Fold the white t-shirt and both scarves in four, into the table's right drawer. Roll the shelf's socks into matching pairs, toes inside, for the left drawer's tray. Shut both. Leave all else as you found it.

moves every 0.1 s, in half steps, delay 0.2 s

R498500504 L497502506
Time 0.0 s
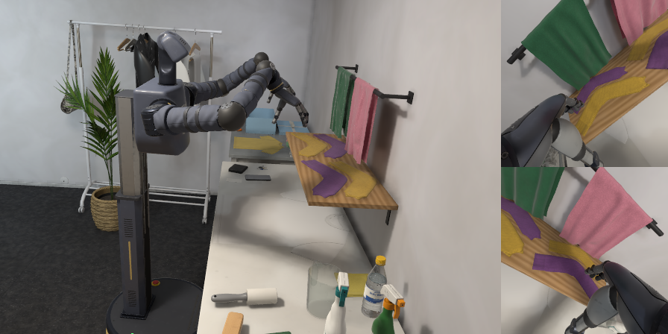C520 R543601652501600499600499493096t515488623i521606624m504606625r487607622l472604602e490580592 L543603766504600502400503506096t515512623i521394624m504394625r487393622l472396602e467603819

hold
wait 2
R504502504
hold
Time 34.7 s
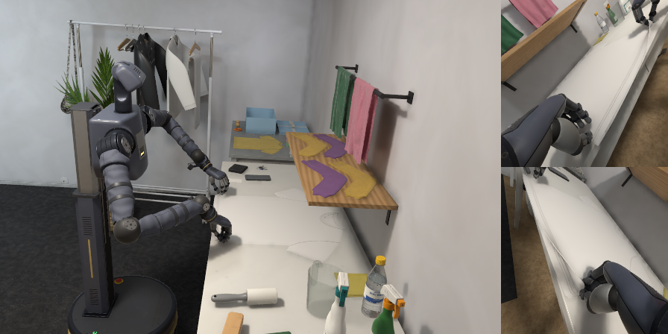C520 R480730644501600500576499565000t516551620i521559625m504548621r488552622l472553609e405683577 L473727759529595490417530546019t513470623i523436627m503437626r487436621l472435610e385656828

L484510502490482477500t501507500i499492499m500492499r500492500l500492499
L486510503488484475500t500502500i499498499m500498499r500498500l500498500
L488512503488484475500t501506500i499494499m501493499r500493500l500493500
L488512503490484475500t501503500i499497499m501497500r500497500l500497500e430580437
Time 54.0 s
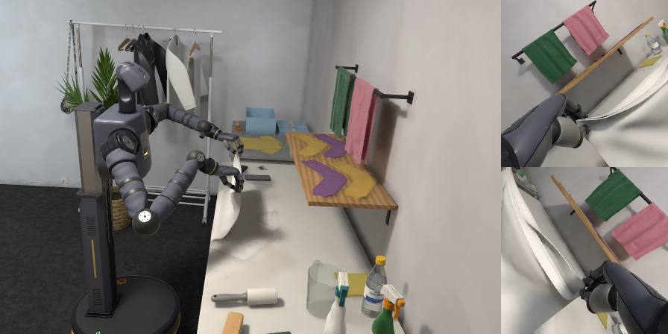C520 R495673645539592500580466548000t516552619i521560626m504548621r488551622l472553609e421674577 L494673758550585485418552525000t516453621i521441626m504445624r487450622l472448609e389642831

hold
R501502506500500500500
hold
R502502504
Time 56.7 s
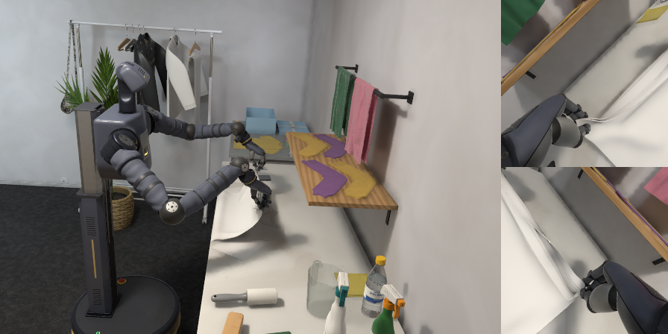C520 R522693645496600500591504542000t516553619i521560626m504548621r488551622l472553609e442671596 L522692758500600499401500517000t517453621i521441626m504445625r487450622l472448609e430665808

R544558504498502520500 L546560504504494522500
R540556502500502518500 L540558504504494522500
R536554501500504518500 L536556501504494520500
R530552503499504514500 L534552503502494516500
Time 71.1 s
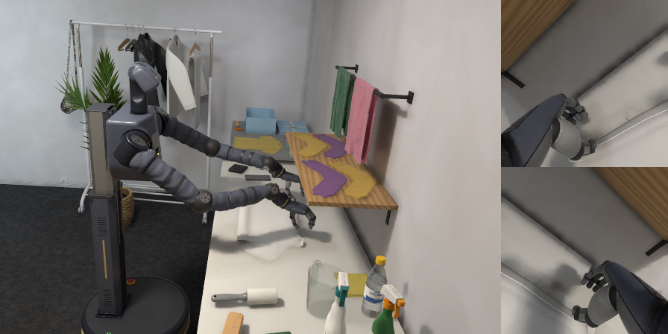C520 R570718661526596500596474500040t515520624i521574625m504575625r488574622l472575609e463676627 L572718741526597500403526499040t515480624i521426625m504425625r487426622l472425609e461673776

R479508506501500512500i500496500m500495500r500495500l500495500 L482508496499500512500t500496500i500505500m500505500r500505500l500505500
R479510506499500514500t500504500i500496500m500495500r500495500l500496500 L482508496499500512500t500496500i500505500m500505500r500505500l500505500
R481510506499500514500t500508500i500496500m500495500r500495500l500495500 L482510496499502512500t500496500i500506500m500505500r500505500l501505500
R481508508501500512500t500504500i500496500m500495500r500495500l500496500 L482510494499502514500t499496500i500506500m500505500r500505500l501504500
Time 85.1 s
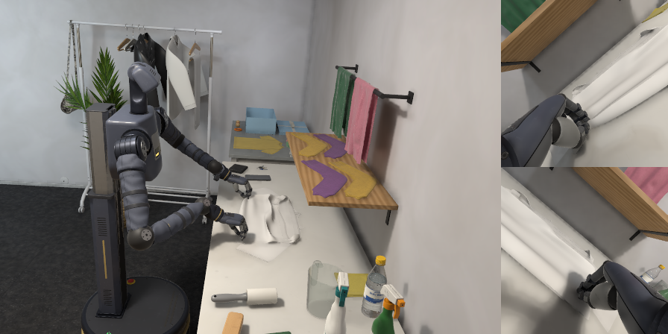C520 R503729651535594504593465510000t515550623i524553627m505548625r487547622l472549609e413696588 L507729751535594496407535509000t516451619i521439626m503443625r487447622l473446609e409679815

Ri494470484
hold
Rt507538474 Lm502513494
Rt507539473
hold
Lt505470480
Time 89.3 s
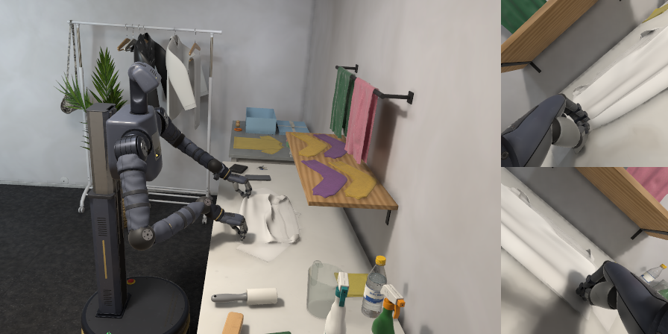C520 R503728651530595503595469510000t514552623i523552626m504548625r487547622l472549609e415695588 L506727752535594497407535509000t516450620i521439626m504443625r487448622l473447609e408677816

R458504502499500508500e474472457 L458504502
R460504502499500508500 L459506504
R462504502499500510500 L459506504
R461504504499500510500 L460506502e494506497
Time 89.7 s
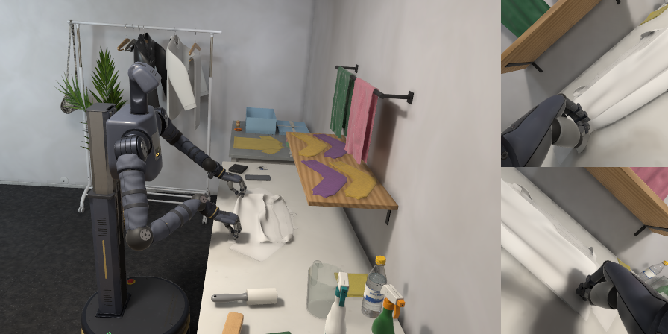C520 R493728651525597503596475510000t514552623i523552626m504548625r487547622l472549609e412694585 L497726751535594497407535509000t516450620i521439626m504443625r488448622l473447609e403675819

R459504504497500508500 L460506502
R460504502497500508500 L457506504
R462504502499500508500 L457504504
R462504502499500508500 L459506504
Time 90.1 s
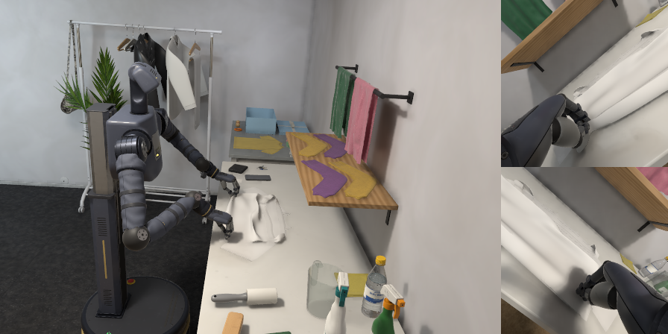C520 R485729651519598502598481510000t514552623i523552626m504548625r487547622l472549609e409694584 L489727751535594496407535509000t516450620i521439626m504443625r488448622l473447609e398671822

R460504502499500508500 L459506504
R459504504499500508500 L459506504
R463504504499500508500t507538474i494473486 L461504504
R476504504497500506500t505527484i496479490m501492495r500502500l500503500 L476504504
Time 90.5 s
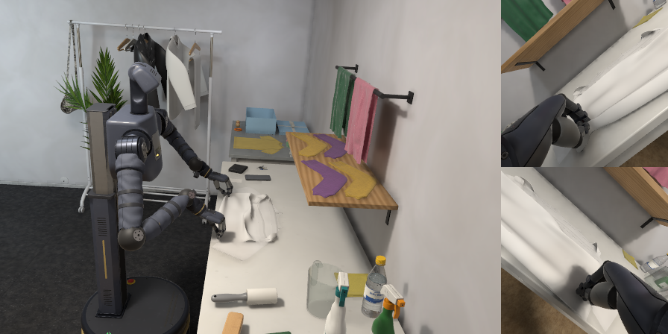C520 R476728651513599502599486511000t514552623i523552626m504548625r487547622l472549609e405693582 L480727751535594496407535509000t516450620i521439626m504443625r488448622l473447609e394667824

R488506503497500506500t502509495i497489495m500498498r500503500
R496504504t500484501i498505499m499511500r500512500l499510500
R496504504500500504500t500491502i499499499m499504501r500504500l500504500
R496504502500502504500t500483502i499508499m500510501r500510500l500509500
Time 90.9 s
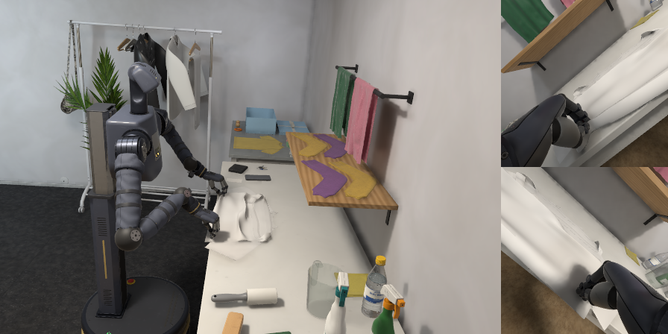C520 R471729651509600501599491511000t515551623i523553626m505548625r487549622l472551609e404693582 L475727751535594497407535509000t516450620i521439626m504443625r488448622l473447609e393666824

R496502502500502504500t500489503i499503499m500506502r500503500l501504500
R496502504500500504500t500484500i498512498m500511500r500509499l500510500
R496504504t500495500i499502500m500503500r500502500l500503500
R496504504498500504500t500490500i500508501m500509500r500509500l500508500
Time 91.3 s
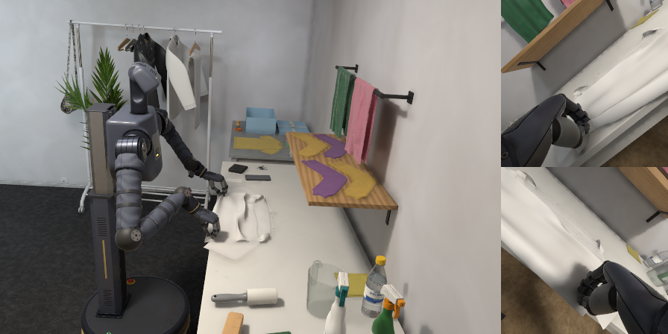C520 R470728651506600501599494510006t515537625i521559625m504557626r487558622l473560609e404693582 L475727751535594497407535509000t516450620i521439626m504443625r488448622l473447609e393666824

R496502504t500497500i501502501m500504500r500505500l500504500
R496502504500500504500t500492500i500507500m500509500r500509500l500509500
R494504503500500504500t500498500i500502500m500503500r500502500l500503500
R496502504500500504500t500493500i500507500m500507500r500506500l500507500
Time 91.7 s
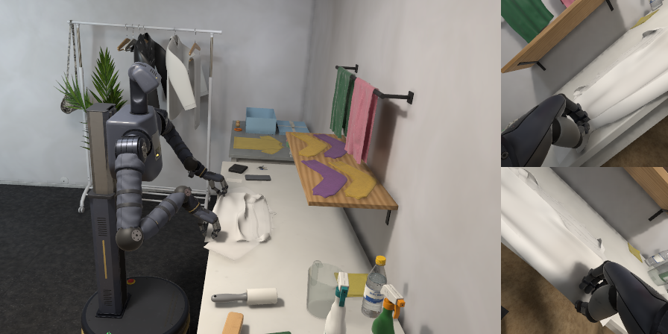C520 R468728651504600500599496510023t515528624i521566626m504565625r487566622l472568609e405693582 L475727751535594497407535509000t516450620i521439626m504443625r488448622l473447609e393666824

R496502504500500504500t500497500i500503500m500502500r500502500l500502500
R496502504t500493500i500507500m500506500r500507500l500507500
R494504503500500504500t500497500i500502500m500502500r500503500l500502500
R494504503t501493500i500506500m500507500r500507500l500507500
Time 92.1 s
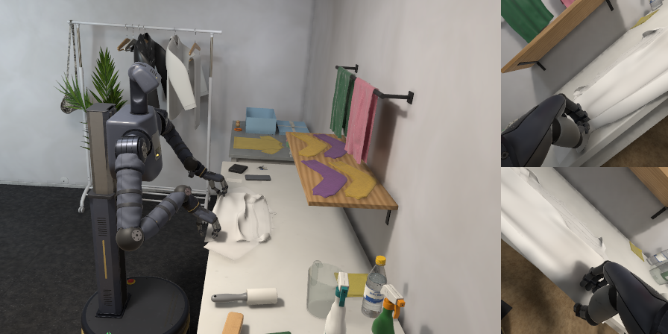C520 R467728651501600500599499511034t514522624i521571625m504571625r487572622l472574610e405693582 L476727751535594497407535509000t516450620i521439626m504443625r488448622l473447609e393666824

R496504502
R496506502501500492500m500504500e472462457
R498510504502500480500e456460454
R496512504503500472500e446460457
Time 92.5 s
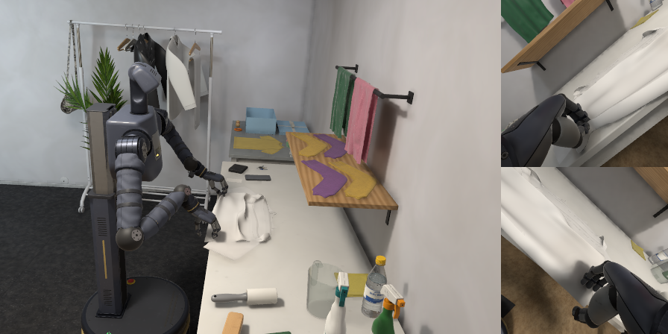C520 R466728650500600500599499511047t515516624i521577625m504578625r487578622l472581610e404692581 L476727751535594497407535509000t516450620i521439626m504443625r488448622l473447609e393666824

R496512504503502472500
R496512504503500472500
R498512504503500472500
R496512504503500472500
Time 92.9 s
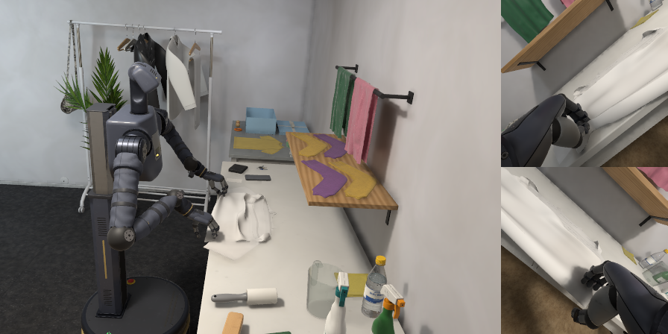C520 R466730650520598502598480510048t515515624i521578625m504578625r487579622l472581610e394691579 L475727751535594497407535509000t516450620i521439626m504443625r488448622l473447609e393666824

R496512504503500472500
R498512504503500472500
R500512504503500472500
R502510502503502472500
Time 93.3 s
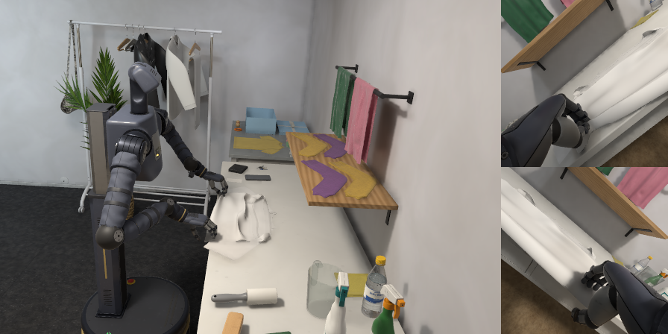C520 R466732650539592504591460510048t515515624i521578625m504578625r487579622l472581610e385691579 L475727751535594496407535509000t516450620i521439626m504443625r488448622l473447609e393666824

R502510502503502474500e473476483
R502512502503500474500e479478484
R502512504503500472500e481482486
R500512504503500472500e485488488
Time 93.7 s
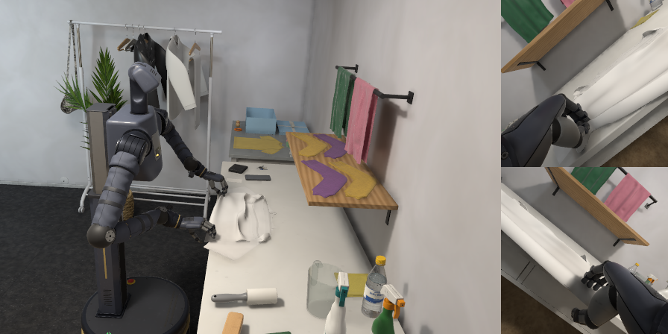C520 R466733650557582506582443509048t515515624i521578625m504578625r487579622l472581610e379691581 L475727751535594497407535509000t516450620i521439626m504443625r488448622l473447609e393666824

R500510504502500476500
R502506504502500484500
hold
hold
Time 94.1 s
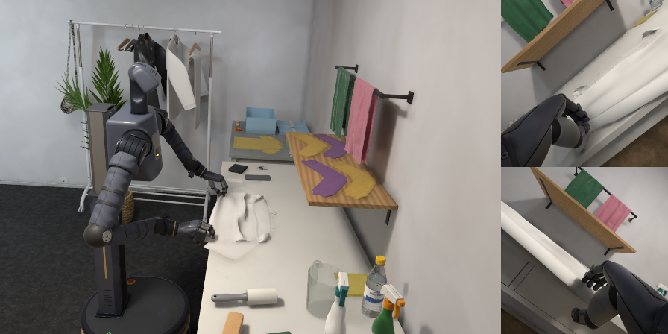C520 R467735651571570507570429508048t515515624i521578625m504578625r487579622l472581610e376693584 L475727751535594497407535509000t516450620i521439626m504443625r488448622l473447609e393666824

R500502502
Rt500502500r500496500l500497500
R500502502500500496500t500509499i500496499m500498499r500493500l500493500 L497506506
R502502502501500490500t500504500i500497500m500496500r500497500l500499500 L495506506
R502502504501500486500t500508499i500496500m500497500r500496500l500496500 L495504506
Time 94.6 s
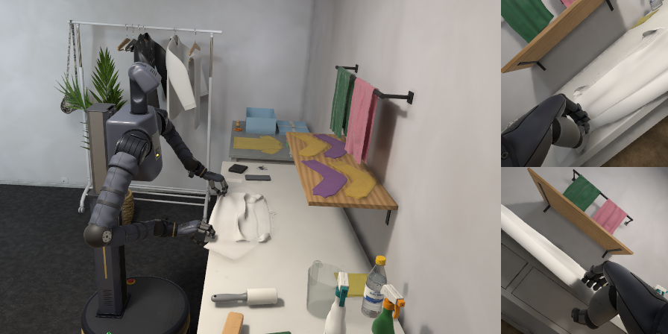C520 R467735651572569507568427507047t515516624i521578625m504578625r487577622l472580610e376693584 L475727751535594497407535509000t516450620i521439626m504443625r488448622l473447609e393666824

R502502504501500486500t501520496i500489499m500494499r500497500l500496500 L495504506
R502502504501500486500t500502500i500495500m500495500l501497500 L495504506
R502500502501500488500t500505499i500496499r500496500l501495500 L493506505
R500500504t501517494i500488497m500493498r500495500l500495500 L493506505
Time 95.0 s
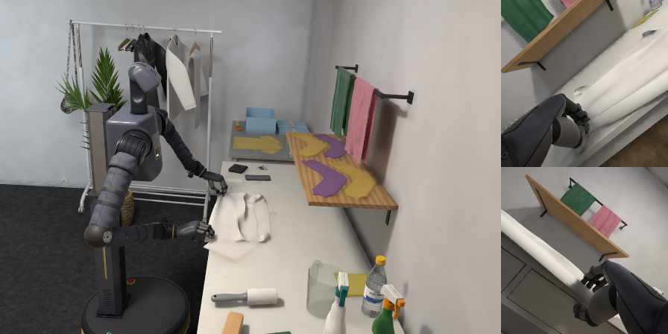C520 R468734651579561508561421507027t516530623i521571625m504573625r487572622l472574610e377694585 L475727751535594497407535509000t516450620i521439626m504443625r488448622l473447609e392665824

R498498504500500498500t504536484i499479493m500489496r500495500 L494504503
R498498504t505537482i499478493m500488496l500496500 L494504503
R498498502t503525487i499481494m501490498r500496500l500496500 L493506505
R498500502t503523487i500480493m501490498r500496500l500496500 L493506505
